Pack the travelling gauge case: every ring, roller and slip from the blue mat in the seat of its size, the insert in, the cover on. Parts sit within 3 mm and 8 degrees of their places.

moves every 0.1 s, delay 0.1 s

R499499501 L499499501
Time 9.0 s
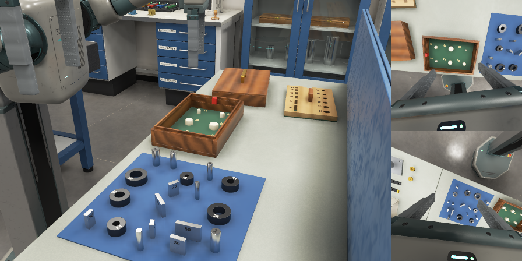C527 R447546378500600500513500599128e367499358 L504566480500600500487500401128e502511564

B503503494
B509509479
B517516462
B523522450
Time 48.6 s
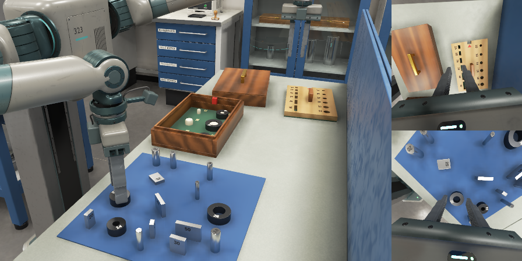C527 R462619399500600500534500406057e390547353 L593584557500600500597500474032e527528611

R499513500
R499508500
hold
hold
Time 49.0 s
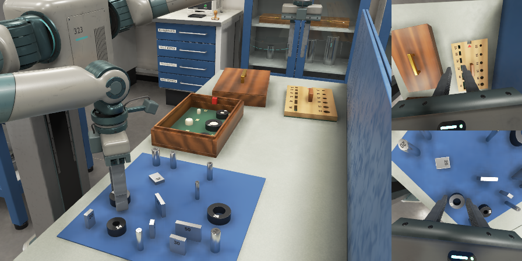C527 R462622399500600500534500406057e390549353 L593584557500600500597500474032e527528611

R500499501500500500460
R500499501500500500460
R500499501500500500460
R499499501500500499490
R499497501500500499490
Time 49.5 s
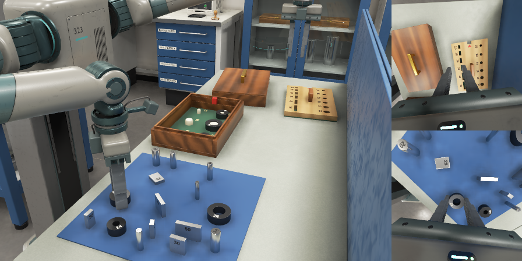C527 R462622399500600500534500406044e391549353 L593584557500600500597500474032e527528611

R499489501500500500490
R500479503
R504469512
R508464524
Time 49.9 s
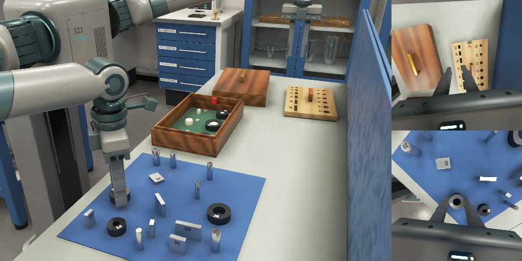C527 R462618399500600500534500406044e391547353 L593584557500600500597500474032e527527611

R514467538
R518473548e554480506
R521480555e564479511
R522484558500501500500e568481515
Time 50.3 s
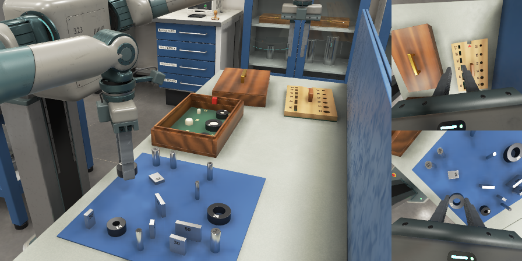C527 R467608412500600500534500406044e408540355 L593584557500600500597500474032e527527611

R522486560e570482520
R522487560e570484525
R522487560e568484529
R522488559e565484533
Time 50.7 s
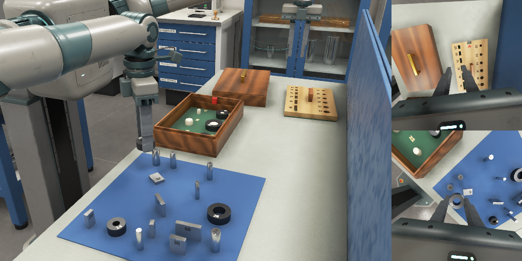C527 R476603435500600499533499406044e433534363 L593584557500600500597500474032e527527611

R521488559e562483537
R521488559e559483541
R522490559
R521495558501501499500
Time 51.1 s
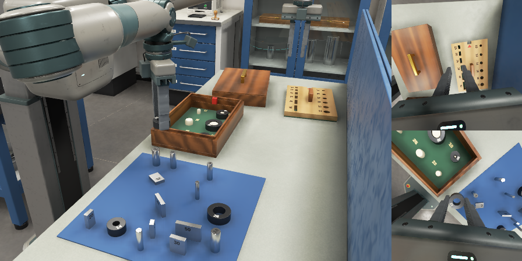C527 R483599453500600499533499406044e454528377 L593584557500600500597500474032e527527611

R518505550
R514514540
R508520524
R504520511
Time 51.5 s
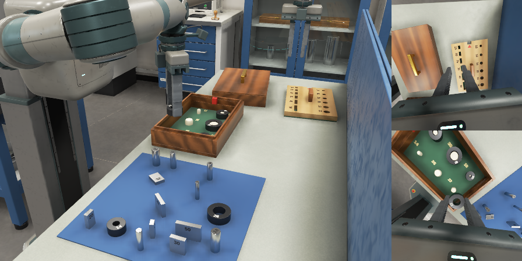C527 R489602470500600499532499405044e468529390 L593585558500600500597500474032e527527611

R500513503
hold
hold
hold
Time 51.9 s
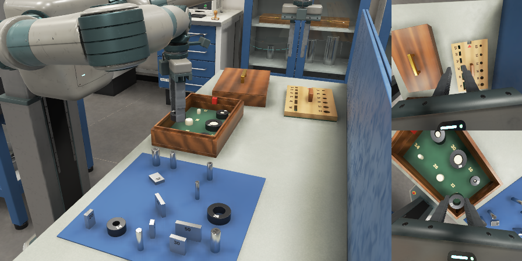C527 R490606472500600500532500405044e469532390 L593584557500600500597500474032e527527611

hold
hold
R498499499
R498499498
hold
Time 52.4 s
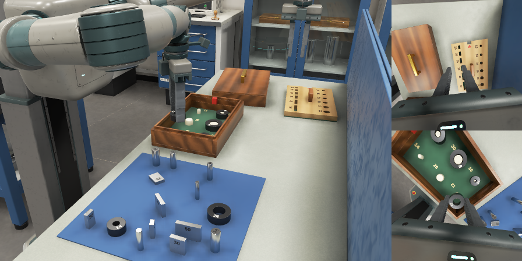C527 R490607472500600500532500405044e469532390 L593584558500600500597500474032e527527611

hold
hold
R499506499
R499513499
R498520499e502512499
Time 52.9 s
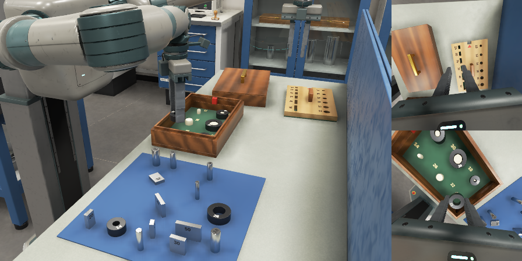C527 R490609471500600500532500405044e469533390 L593584558500600500597500474032e527527611

R498522499
R499521500
R498518500
R499514500
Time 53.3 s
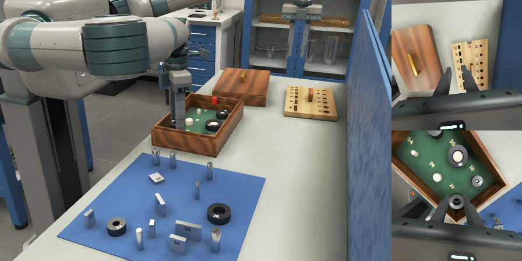C527 R490616471500600500532500405044e470538390 L593584558500600500597500474032e527527611

R499511499
R499508500
R499506500
R499503500
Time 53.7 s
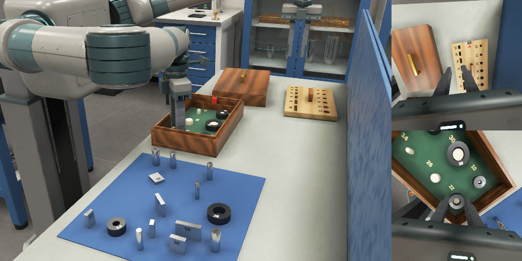C527 R490620471500600500532500405044e470540390 L593584558500600500597500474032e527527611

hold
hold
R499499500
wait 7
R499499499500500500510
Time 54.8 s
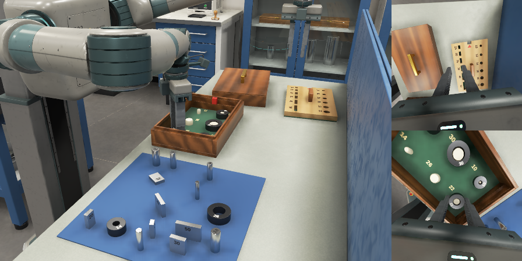C527 R490620472500600500532500405044e470540390 L593584558500600500597500474032e527527611

R499499499500500500508
hold
hold
R498497500
R498488500
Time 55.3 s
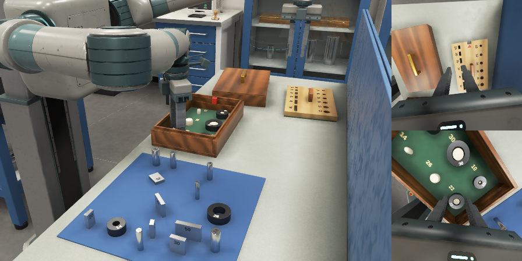C527 R490620471500600500532500405052e470540390 L593584558500600500597500474032e527527611

R499477499
R500463496
R502456489500500500509
R507459472
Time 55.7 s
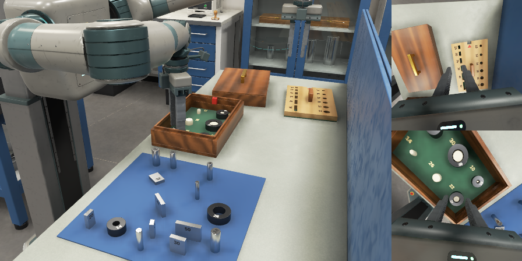C527 R490611471500600500532500405052e468534389 L593584558500600500597500474032e527527611

R511470454
R515485441e461498465
R517494435
R517500434
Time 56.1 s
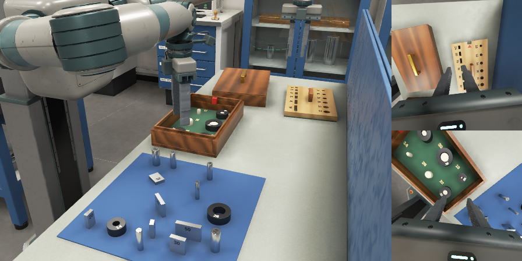C527 R496602452500600500532500405061e455531378 L593584557500600500597500474032e527527611

R517502435
R517503435
R517503435
R517503435
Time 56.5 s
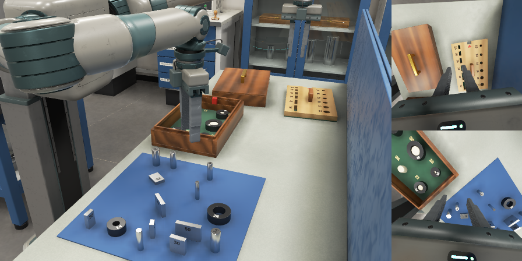C527 R501603433500600501533501405061e443535368 L593584557500600500597500474032e527527611

R517503435e477505487
R518503434
R518503435
R518506435
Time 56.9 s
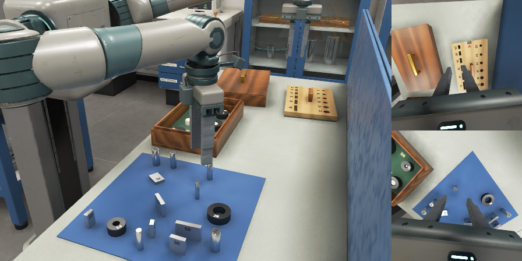C527 R508604410500600501532501405061e435538364 L593584557500600500597500474032e527527611

R517511439
R514519448
R511526461
R506528477
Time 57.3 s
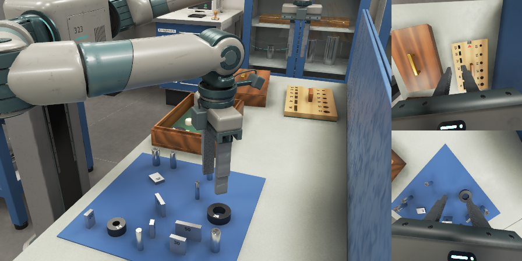C527 R514609389499600501532501405061e433542362 L593584557500600500597500474032e527527611

R503524490
R501515497
hold
hold
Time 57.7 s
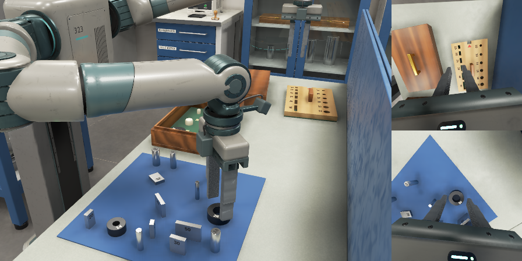C527 R515617385500600500532500405061e433545362 L593584557500600500597500474032e527527611

R499499501
hold
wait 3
R499498502
hold
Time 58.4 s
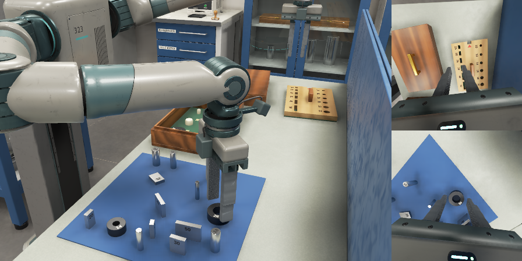C527 R515617385500600500532500405061e433545362 L593584557500600500597500474032e527527611

hold
hold
R499500500
R499506500
R499512501
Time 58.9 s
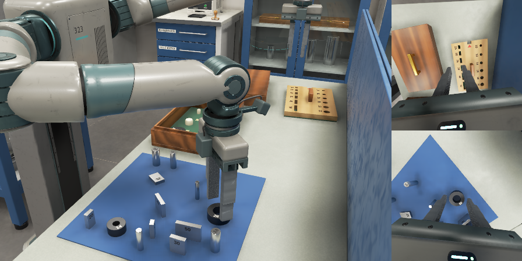C527 R515617386500600500532500405061e433545362 L593584557500600500597500474032e527527611

R499515501
R499513501
R499508500
hold
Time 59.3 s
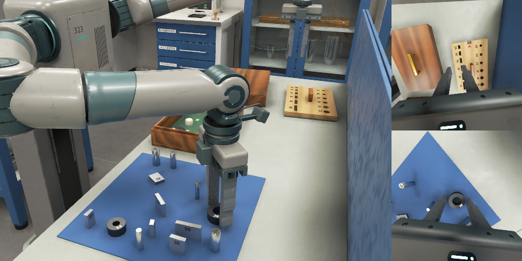C527 R515622386500600500532500405061e433547362 L593584557500600500597500474032e527527611

hold
R499499500500500500460
R499499501500500500460
R499499501500500500460
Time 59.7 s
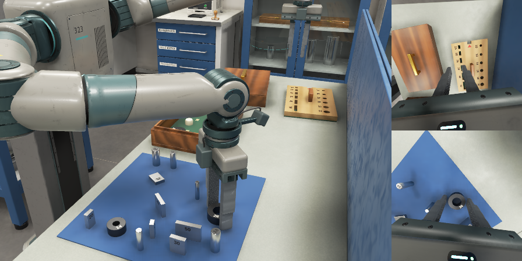C527 R515622386500600500532500405049e433548362 L593584557500600500597500474032e527527611

R499499501500500500490
R499498501500500500490
R499488501500500500490
R499476502e503486502
R498463509e502482502
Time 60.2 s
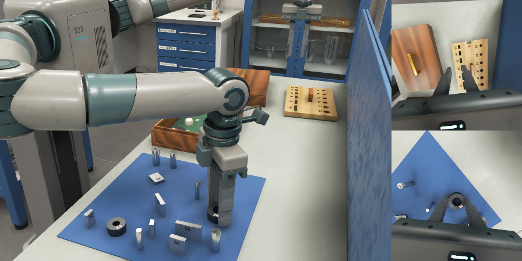C527 R515618386500600500532500405048e433546362 L593584557500600500597500474032e527527611

R496457520500501500500e506481504
R493461538500502500500e510484506
R491470553500503500500e514486508
R489481563e518488510
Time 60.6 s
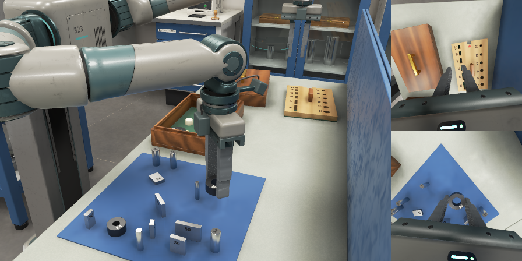C527 R513607397500600500530500405048e435540363 L593584557500600500597500474032e527527611

R488487566500503500500e522491512 L499499500
R488490567e525492514
R488491568501503501500e529492517
R488492568501503501500e531489520
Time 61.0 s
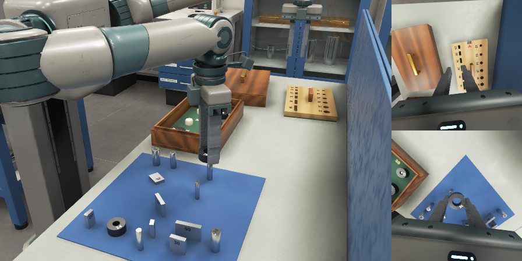C527 R509603423500600499527499404048e442536368 L593584557500600500597500474032e527527611

R487492569501504501500
R487492568
R488492568501503500500
R488492568501503500500
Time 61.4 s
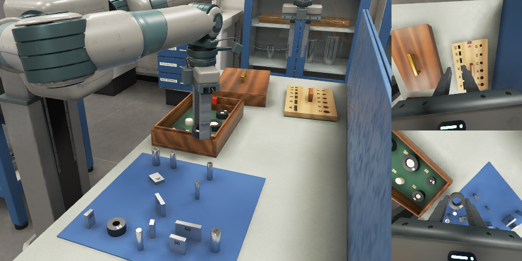C527 R506601443500600499524500403048e454532376 L593584557500600500597500474032e527527611

R488492568501504500500
R488492567500503500500
R488493567500503500500e538487543
R488495567500503500500e537487546
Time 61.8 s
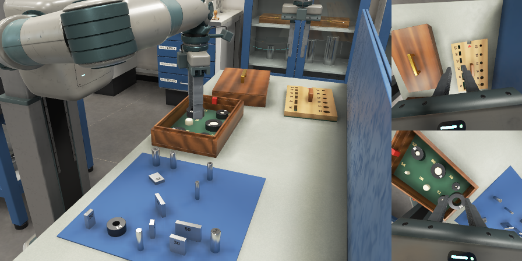C527 R502598467500600499520499402048e468528390 L593584557500600500597500474032e527527611

R487498566501503500500e535490548
R488507558
R490515547501502500500
R494522530
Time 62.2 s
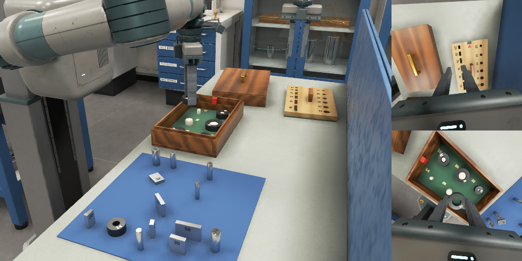C527 R498601490500600499516500401048e479525406 L593585558500600500597500474032e527527611

R496522515
R498515504
hold
hold
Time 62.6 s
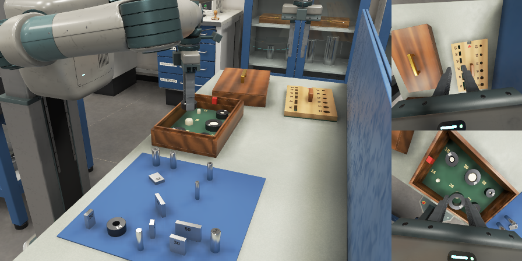C527 R498607492500600500516500401048e482529409 L593584557500600500597500474032e527527611

hold
hold
hold
hold
R498499499
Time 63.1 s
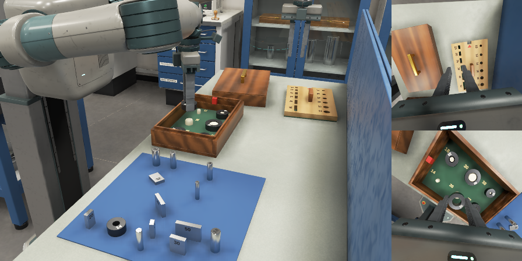C527 R497607492500600500516500401048e482529409 L593584557500600500597500474032e527527611

hold
hold
R499499499
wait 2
R499505499
R499512499
R499519499
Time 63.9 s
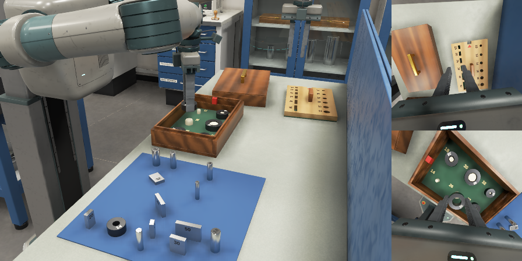C527 R498608492500600500516500401048e482531409 L593584557500600500597500474032e527527611

R499522499
R498521499
R498518500
R498514500
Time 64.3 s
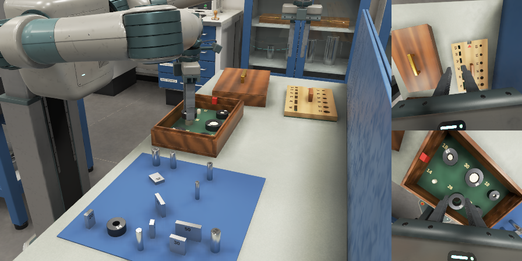C527 R498616491499600500516500401048e483536409 L593584557500600500597500474032e527527611

R499511500
R499508499
R499506499
hold
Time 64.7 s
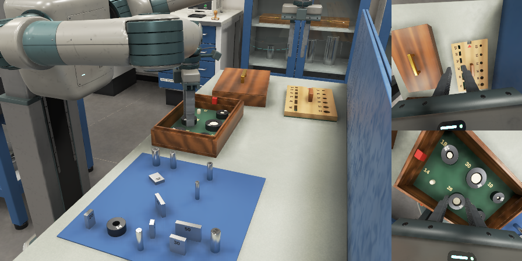C527 R498620492500600500516500401048e483539409 L593584557500600500597500474032e527527611

hold
hold
R499499499
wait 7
R499499499500500500510
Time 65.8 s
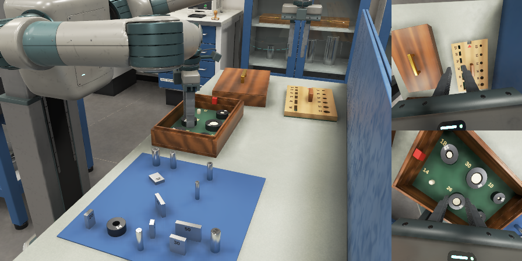C527 R498620491500600500516500401048e483539409 L593584557500600500597500474032e527527611

R499499499500500500508
hold
R499493500
R499483500500500499500
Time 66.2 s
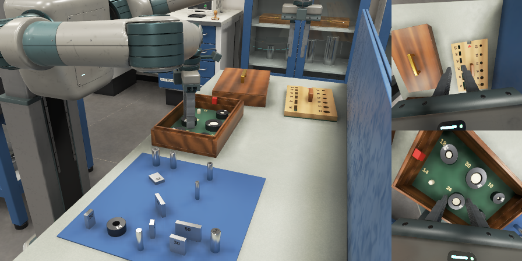C527 R498619491500600500516500401056e483538409 L593584557500600500597500474032e527527611

R497472494
R493464482500500500493
R488466466500499500500
R484475450
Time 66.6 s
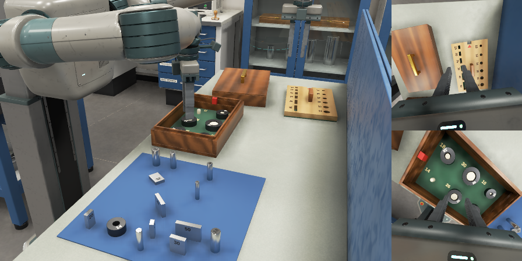C527 R496609486500600500516500401049e479532404 L593585558500600500597500474032e527527611

R481486440500498500500
R480494435500498500500e453501445
R479498434e449503447
R479499434499498501500e445504448
